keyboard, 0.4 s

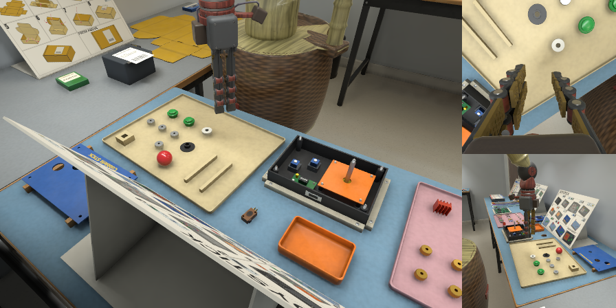R -25 335 562, 1 100 -1, -30 1 95, 37. Camera 457, -1 66 75, 100 1 0

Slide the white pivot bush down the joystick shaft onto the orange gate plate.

> a34 f61 w21 q7
